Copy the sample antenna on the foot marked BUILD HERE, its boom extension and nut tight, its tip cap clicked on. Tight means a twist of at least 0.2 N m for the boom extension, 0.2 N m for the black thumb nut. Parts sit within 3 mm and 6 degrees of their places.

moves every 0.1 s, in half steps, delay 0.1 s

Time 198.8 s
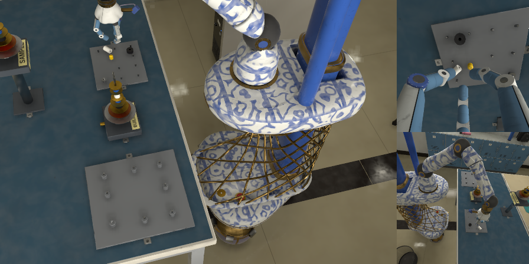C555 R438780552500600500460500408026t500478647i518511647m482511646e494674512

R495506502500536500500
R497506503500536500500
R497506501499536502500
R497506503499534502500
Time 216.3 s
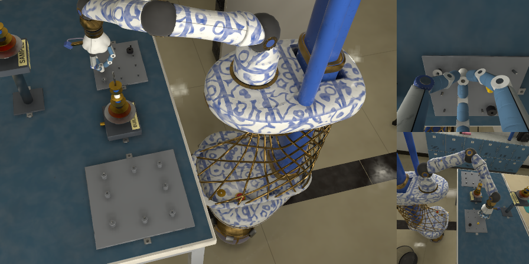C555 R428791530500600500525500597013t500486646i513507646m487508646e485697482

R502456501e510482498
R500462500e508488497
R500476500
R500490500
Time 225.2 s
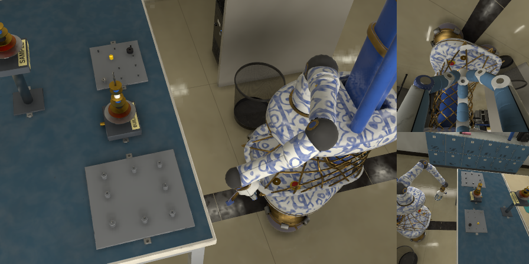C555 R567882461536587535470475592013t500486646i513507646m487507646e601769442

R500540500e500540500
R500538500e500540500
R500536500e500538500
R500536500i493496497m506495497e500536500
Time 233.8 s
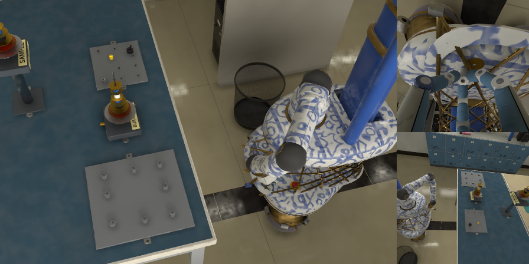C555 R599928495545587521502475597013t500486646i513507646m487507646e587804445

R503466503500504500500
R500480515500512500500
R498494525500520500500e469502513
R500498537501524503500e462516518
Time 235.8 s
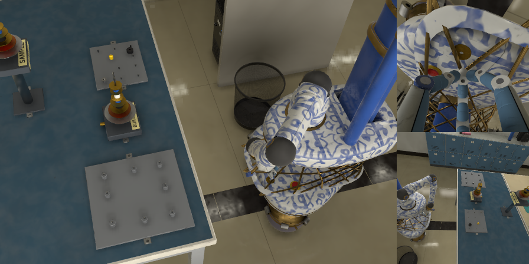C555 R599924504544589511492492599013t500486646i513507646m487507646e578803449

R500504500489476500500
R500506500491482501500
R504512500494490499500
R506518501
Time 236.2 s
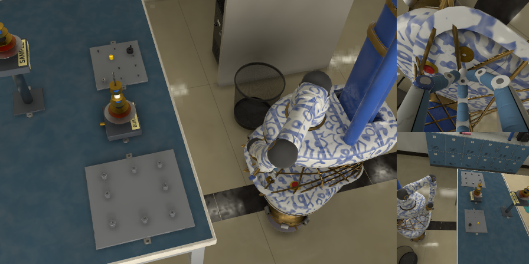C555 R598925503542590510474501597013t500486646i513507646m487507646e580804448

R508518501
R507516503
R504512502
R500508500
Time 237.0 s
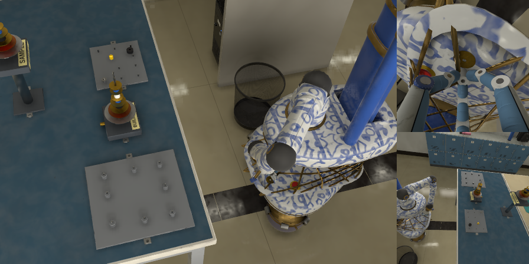C555 R600930504542590510473502596013t500486646i513507646m487507646e580809448

R489500489e509496495
R488498488e500492500
R488500488e498490499
R488500486
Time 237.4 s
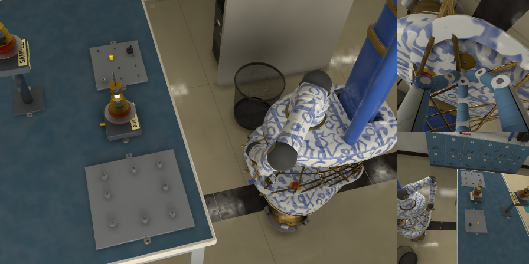C555 R598930502542590510473502596013t500487646i513507646m487507646e580808448

R490500487
R494500493t500505498i496496498m506496497
Rt500504498i497497499m504496498
hold
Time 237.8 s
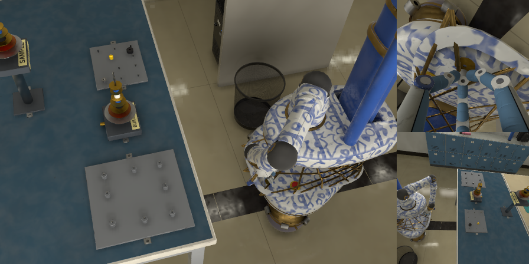C555 R596930500542590510473502596013t500486646i513507646m487507646e580807448

hold
R505496504m504497498
R509494508
R512496514
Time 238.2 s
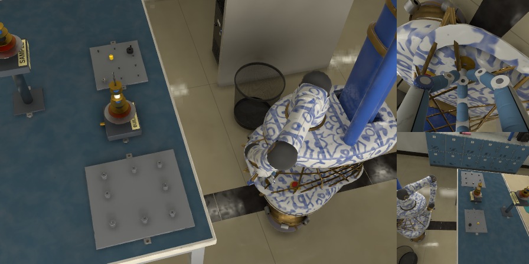C555 R597930500542590510473502596014t500486646i513507647m487507646e580807448

R513498516
R508500512
hold
hold
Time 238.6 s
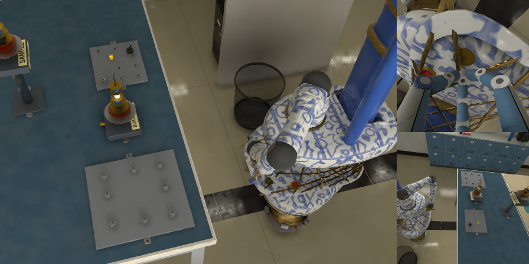C555 R599929503542590510473502596014t500486646i514507647m487507646e580808448

R500498500i495497497
hold
R500500500500504500500
R499500502498510499500
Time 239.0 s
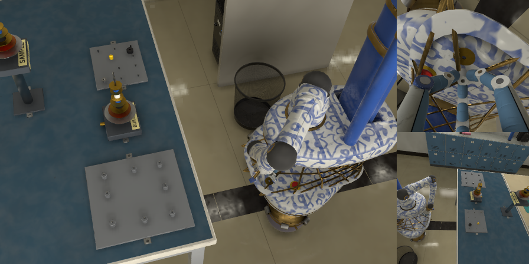C555 R599929503542590510474502596013t500486646i513507646m487507646e580808448

R498500504494518499500
R497500503492522499500
R497500503494518499500
R499500502496514500500t500505498i495496498m505497498
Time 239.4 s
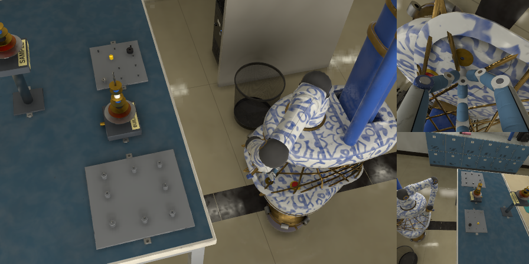C555 R598929503544590500487506599013t500486646i513507646m487507646e574809451

R501502503
R500504500
R500504500m506496497
R500504500t500506497
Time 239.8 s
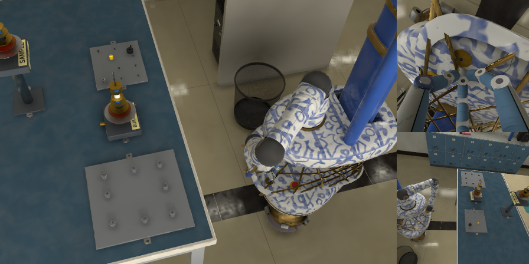C555 R598930503543590497491507599013t500486646i513507646m487507646e571810453

Ri494496497
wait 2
Rm506496497
hold
Ri493495496
Rt500506497
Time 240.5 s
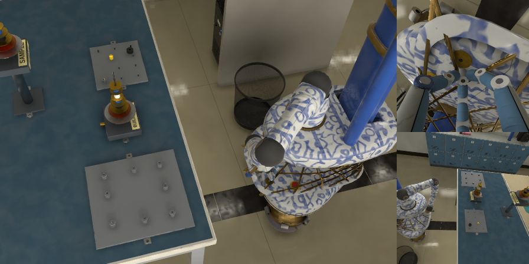C555 R598930503543590497491507599013t500486646i513507646m487507646e571810453

hold
hold
R497500497
R494500493
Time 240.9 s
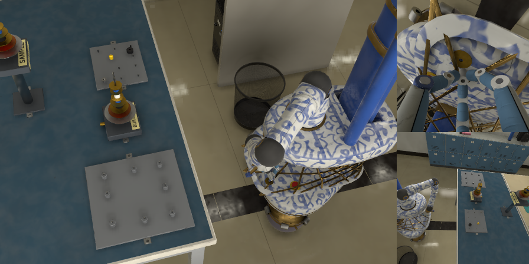C555 R598930503543590497491507599013t500486646i513507646m487507646e571810453

R492500492
R494500493
R494500493
R492500492e505500498
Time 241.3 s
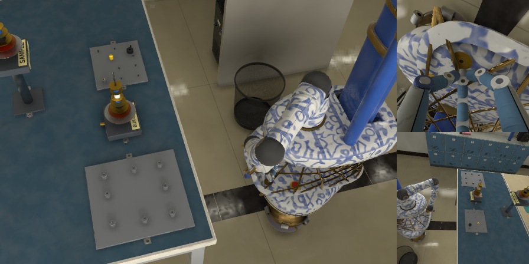C555 R597930501543590497491507599013t500486646i513507646m487507646e571809453

R492498494
R493498495
R497500497
hold
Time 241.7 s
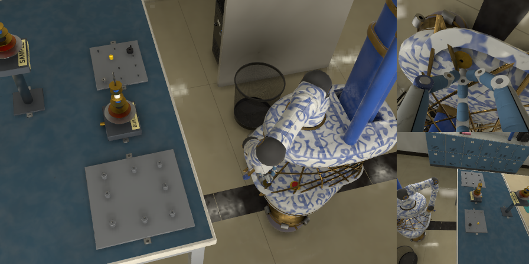C555 R595930500543590497491507599013t500486646i513507646m487507646e572809453

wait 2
R503500499
R503500497
R504500495
R502500494
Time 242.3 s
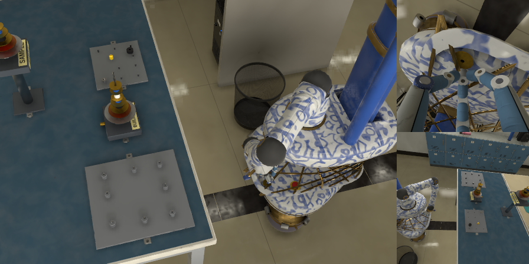C555 R596930500543590497491507599013t500486646i513507646m487507646e572809453

R498498495
R494498493
R493500495
R493500495
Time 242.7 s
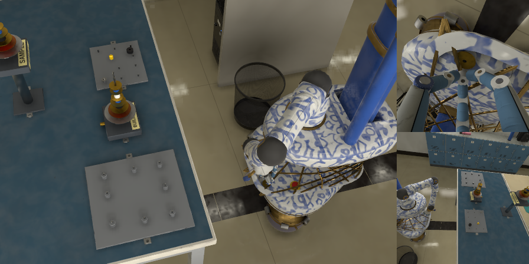C555 R596930498543590497491507599013t500486646i513507646m487507646e572808452

R492500494
R492500494
R492500492
R492500492
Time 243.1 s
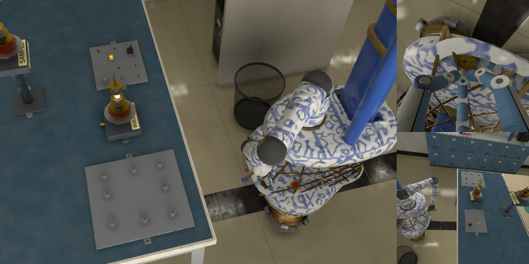C555 R594930497543590497491507599013t500486646i513507646m487507646e572807453

R493500495
R493498495
hold
hold
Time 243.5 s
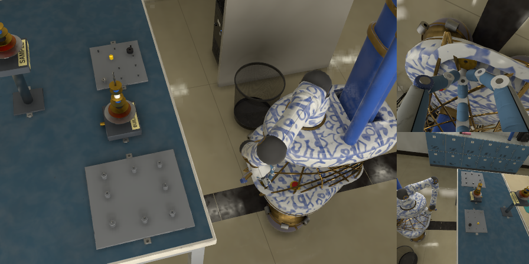C555 R592930496543590497491507599013t500486646i513507646m487507646e572806453

hold
R501490503
R501482503501502498500
R501484498505508498500
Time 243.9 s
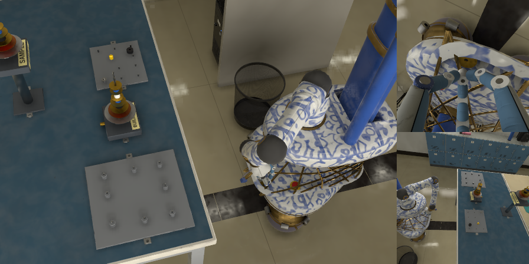C555 R593929496543590497491507599013t500486646i513507646m487507646e572805453

R502490494510512496500
R502496490517516492500i493496496m506495496e512494492
R503498488519520491500e515500491
R502498490516516494500
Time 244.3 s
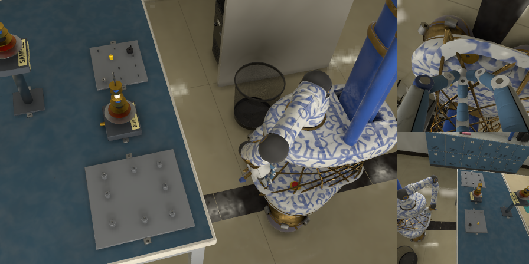C555 R593927495546589500500500600013t500486646i513507646m487507646e573803452

R503498493510510496500
R502500496505506498500
hold
hold
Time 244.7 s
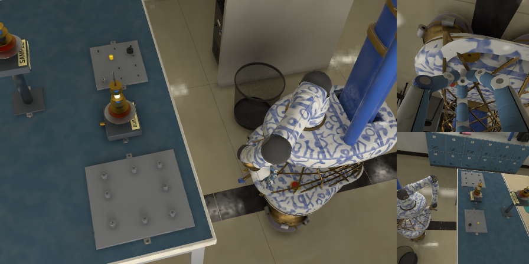C555 R594927494550587504508491599013t500486646i513507646m487507645e575803451

R500498500
hold
hold
Re499500502
Re502500501
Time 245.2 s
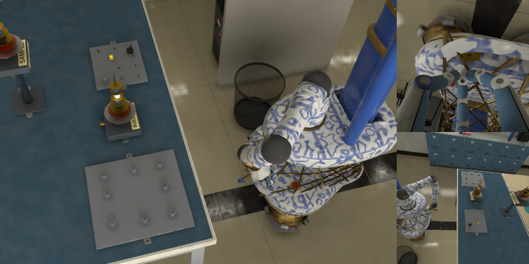C555 R594926494550587504509491599013t500486646i513507646m487507645e575802451

R498498499e504500500
Re507500499
Re509502499
R502498501e511502500
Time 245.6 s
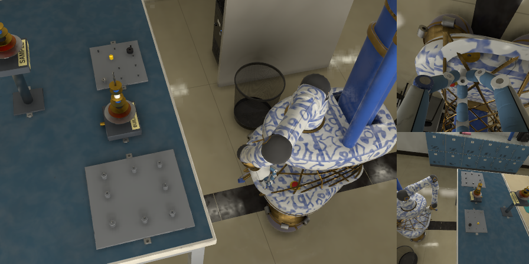C555 R593926493549587504509491599013t500486646i513507646m487507645e576802451

Re510500502
Re510502502
Rm507496497e510502502
Re509502504
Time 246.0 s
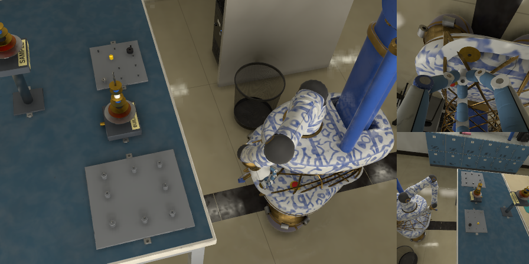C555 R593926494549587503509491599013t500486646i513507646m487507645e578803451

Re511502505
Re513502505
Re515502506
Re517504507
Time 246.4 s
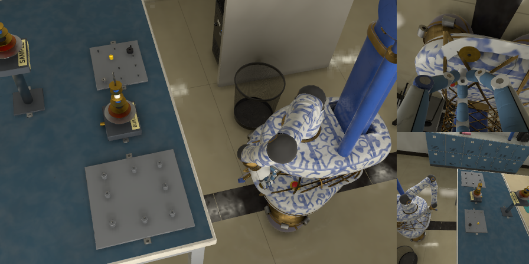C555 R593926494549587504509491599013t500486646i513507646m487507646e580803452

Re519504506
Re518504508
R500500500e516504509
Re513504505
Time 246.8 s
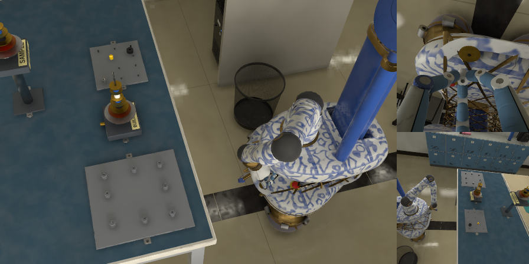C555 R593926494549587503509491599013t500486646i513507646m487507646e584803454

Re509504504
R500502500
Re501504503
hold
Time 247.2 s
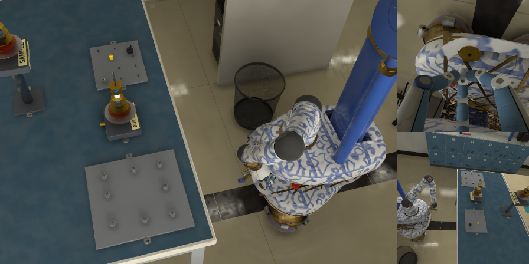C555 R593926494550587504509491599013t500486646i513507646m487507646e586803455

R500500500
hold
hold
R500502500500502500500
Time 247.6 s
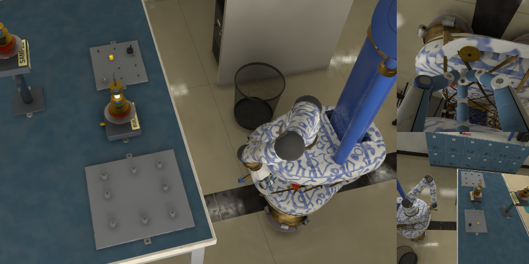C555 R593926494550587504509491599013t500486646i513507646m487507646e587803455

R499504497500506500500t500506498i494495497m507496497
R499508497499512502500
R499510497499514502500
R499510497499514502500
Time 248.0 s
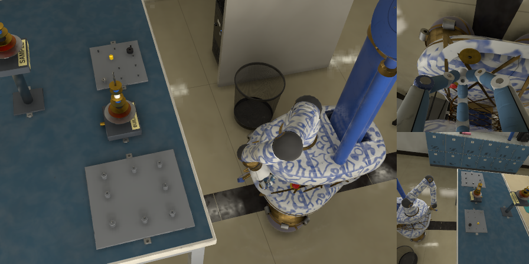C555 R593928493549587500515491599013t500486646i513507646m487507646e585804455

R500510496499512502500
R499506497500508500500
R500504500498504499500
R500506500
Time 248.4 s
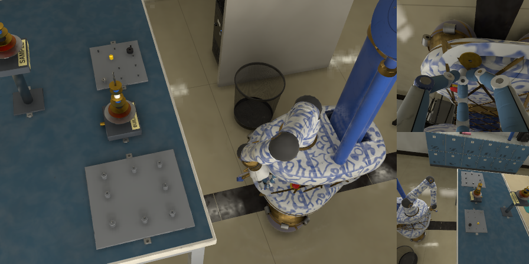C555 R593929492549587497522491597013t500486647i513507646m487507646e583806456

R498506499
R496504500
R493502501
R490500502
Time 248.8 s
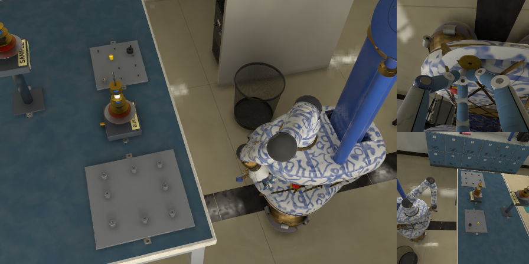C555 R593931492549587496522492597013t500486647i513507646m487507646e581807456

R490500502
R490500502
R488500502
R489500500
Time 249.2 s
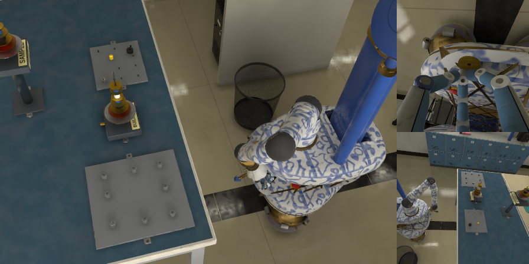C555 R590931493549587496522492597013t500486647i513507646m487507646e580807457

R491500501
R490500502
R490500502e502506496
R491500501
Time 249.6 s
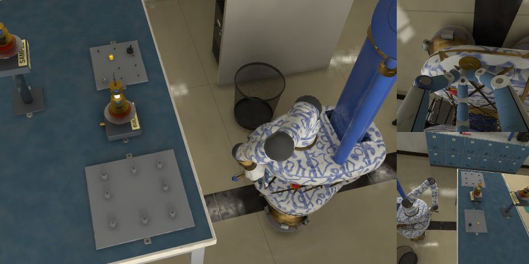C555 R588931493549587496522492597013t500486647i513507646m487507646e579807457

R493500501
R496500500
hold
hold
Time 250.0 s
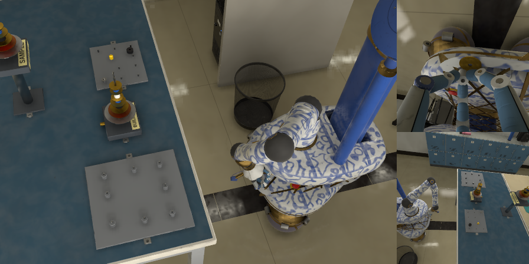C555 R587931493549587496522492597013t500486647i513507646m487507646e579808457

R502500501
R505498504
R504500506t500507497i492496496m505495497
R501500507
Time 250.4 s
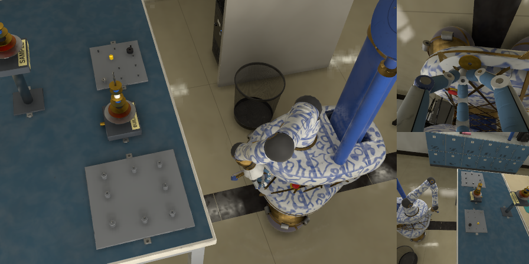C555 R588930494549587496522492597013t500486647i513507646m487507646e579808457

R495500507502500501500
R490500504
R487500501
R487500499
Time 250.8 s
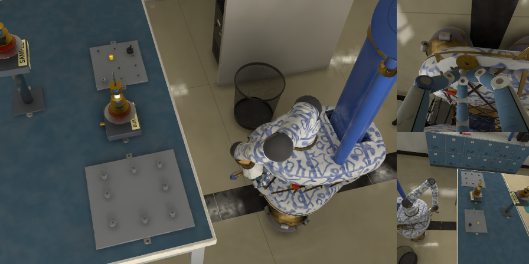C555 R586930495548587496523492597013t500486646i513507646m486507646e578808457

R489500500
R488500502
R487500501
R487498499i494495496m507496497
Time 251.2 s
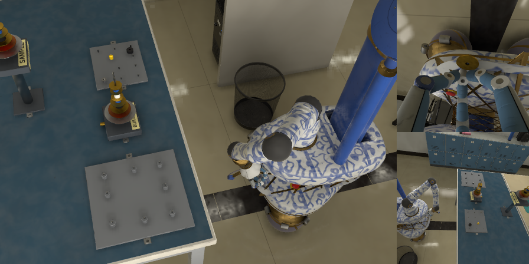C555 R584931495549587496522491597013t500486646i512507646m486507646e577809457

R487498499
R487500501
R487500501
R487500499
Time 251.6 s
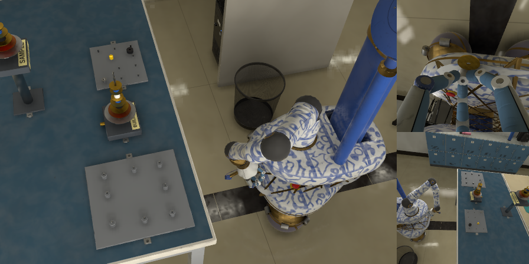C555 R581930495549587496522491597013t500486646i513507646m487507646e576809458

R491494501
R493488501
R498484499
R500482500
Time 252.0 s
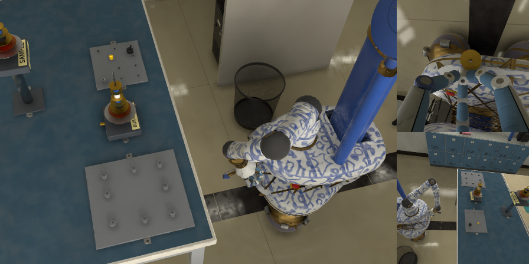C555 R579929495548587496522491597013t500486646i513507646m487507646e576808458

R500486500
hold
hold
hold
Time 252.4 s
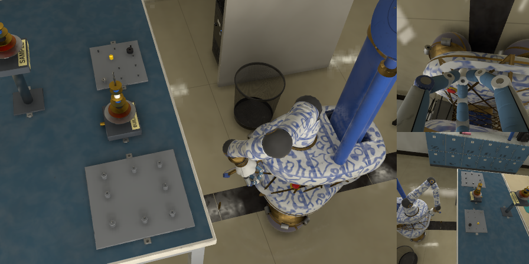C555 R579927495548587496523492597013t500486646i513507646m487507646e577806459

hold
hold
hold
hold
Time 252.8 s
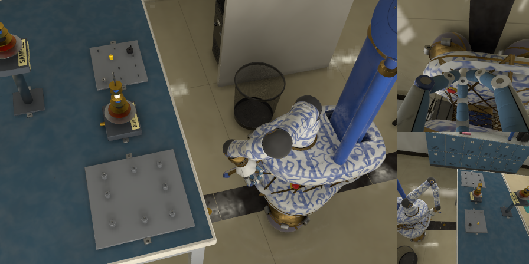C555 R579927495548587496522492597013t500486646i513507646m487507646e577806459

hold
R491494490501496503500
R483486480501490507500
R471474466502482512500e549474486
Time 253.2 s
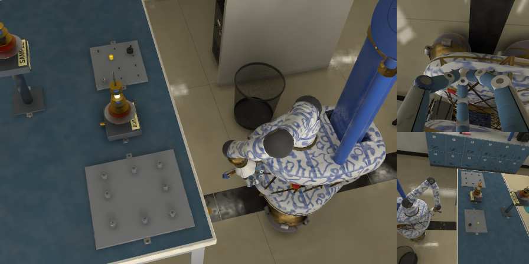C555 R577926493547588498520491598013t500486646i513507646m487507646e578805459

R461466453502476516500e565468484
R462462442501474518500e573466488
R469462441501472518500
R478470454497470516500
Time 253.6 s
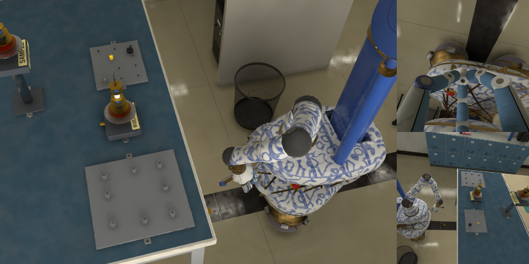C555 R569919483536593506504492600013t500486646i513507646m487507646e591799456

R486480468492468514500
R492484473491468511500
R496484474491468511500
R496484474490468513500
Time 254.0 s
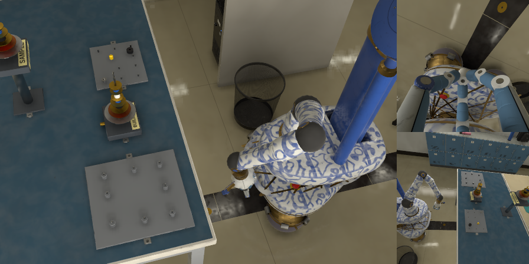C555 R566914476524597509480496598013t500486646i513507646m487507646e601792457

R496484474492468514500i494495497m507496496
R497482472493468512500
R495482470491468511500
R495482470491468511500
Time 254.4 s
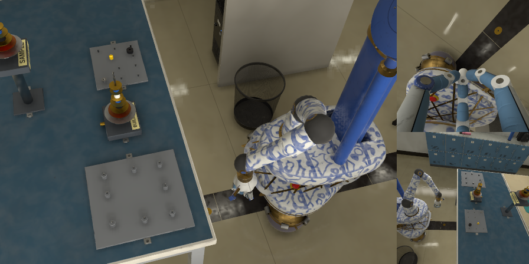C555 R565911470513599507457499590013t500486646i513507646m487507646e607786460

R497480471491468511500
R497482472491470511500e523480517
R496484474493474512500e520484515
R498488480494480508500
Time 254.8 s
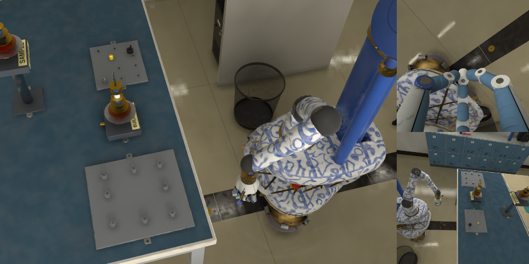C555 R564907463504600502437501578013t500486646i513507646m487507646e612781465

R498492488496486505500
R500496496
hold
hold
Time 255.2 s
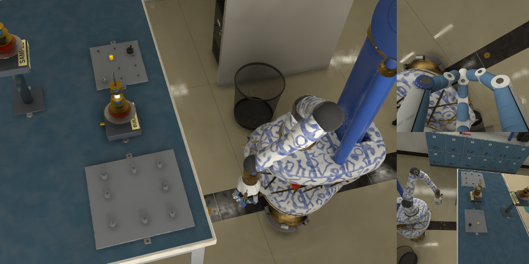C555 R563906461500600500431500572013t500486646i513507646m487507646e613779467

R500500500
hold
R500496500
R500490500e501492498
R500484500t501507496i493497497m505495497e501484498
R500478500e499476497
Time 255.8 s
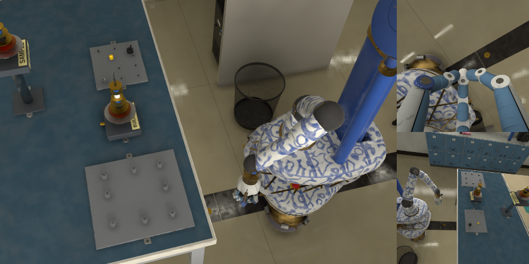C555 R563904461500600500431500572013t500486646i513507646m487507646e613778467

R500472500e498472499
R500466500e498464499
R500460500e500460500
R500454500e504456502
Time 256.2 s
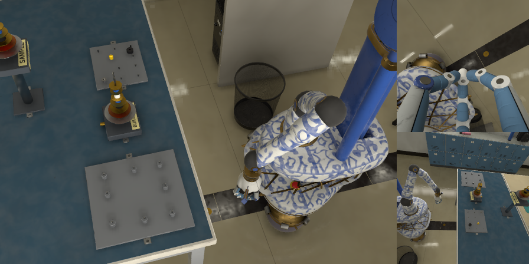C555 R563897461500600500431500572013t500487646i513508646m487507646e613772467

R500448500e507454505
R500450500e505454504
R499456502e502456501
R499458502e500458500
